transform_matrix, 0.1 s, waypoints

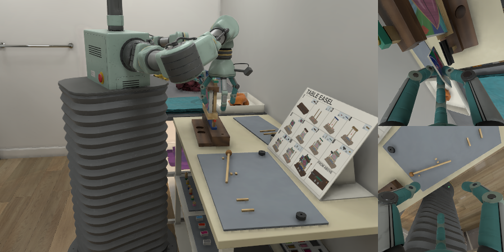R 210 -449 282, 0 0 -100, -100 0 0, 93, tips 0 -54 147, 47 27 147, -47 27 147. L 518 74 235, 33 -37 -87, -82 35 -46, 2, tips 0 10 147, 8 -5 146, -7 -4 146. Base. Camera -483 -1277 571, 53 78 -33, 83 -56 2
right matrix: 0.001 -1.000 -0.001 0.210 -1.000 -0.001 0.000 -0.449 0.000 0.001 -1.000 0.282; gripper: 0.093; thumb: 0.000 -0.054 0.147; index: 0.047 0.027 0.147; middle: -0.047 0.027 0.147
left matrix: -0.472 -0.817 0.332 0.518 -0.860 0.345 -0.375 0.074 0.192 -0.463 -0.866 0.235; gripper: 0.002; thumb: 0.000 0.010 0.147; index: 0.008 -0.005 0.146; middle: -0.007 -0.004 0.146
base: 0.000 0.000 0.000

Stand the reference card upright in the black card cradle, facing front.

right matrix: 0.001 -1.000 0.000 0.210 -1.000 -0.001 0.000 -0.449 0.000 0.000 -1.000 0.282; thumb: 0.000 -0.055 0.147; index: 0.047 0.026 0.147; middle: -0.047 0.026 0.147
left matrix: -0.505 -0.795 0.336 0.511 -0.847 0.382 -0.370 0.077 0.166 -0.471 -0.866 0.219; gripper: 0.000; thumb: 0.000 0.006 0.145; index: 0.006 -0.002 0.145; middle: -0.005 -0.001 0.144
base: 0.000 0.000 -0.001
